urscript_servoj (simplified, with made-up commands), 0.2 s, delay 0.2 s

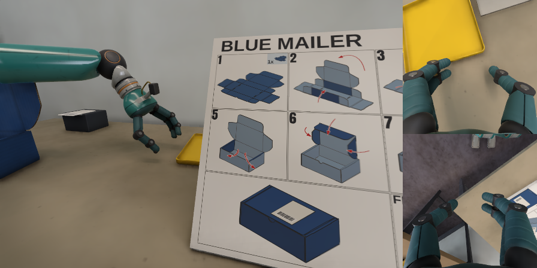R joints 74 104 -41 130 111 -81 -42, 367 -304 943, -1 13 -99, -1 99 13, 44, tips 0 -31 145, 12 30 147, -12 30 146. L joints -7 72 29 107 104 -71 16, 390 438 829, 31 -49 -81, -94 -30 -18, 70, tips 0 44 144, 12 -43 145, -12 -43 145. Torso joints 409. Base. Head 46 18. Camera 164 67 981, 66 68 -31, 72 -70 0
right: servoj([1.2890, 1.8228, -0.7232, 2.2642, 1.9310, -1.4196, -0.7278])
right: rq_move(166)
right: set_thumb([0.000, -0.031, 0.145])
right: set_index([0.012, 0.030, 0.147])
right: set_middle([-0.012, 0.030, 0.146])
left: servoj([-0.1167, 1.2550, 0.5029, 1.8616, 1.8227, -1.2396, 0.2794])
left: rq_move(113)
left: set_thumb([0.000, 0.044, 0.144])
left: set_index([0.012, -0.043, 0.145])
left: set_middle([-0.012, -0.043, 0.145])
set_torso([0.409])
set_base([0.000, 0.000, 0.0000])
set_head([0.7986, 0.3128])

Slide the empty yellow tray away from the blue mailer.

right: servoj([1.2881, 1.8242, -0.7234, 2.2645, 1.9320, -1.4178, -0.7291])
right: rq_move(165)
right: set_middle([-0.012, 0.029, 0.147])
left: servoj([0.0431, 1.2828, 0.3626, 1.7252, 1.8546, -1.1945, 0.4281])
left: rq_move(114)
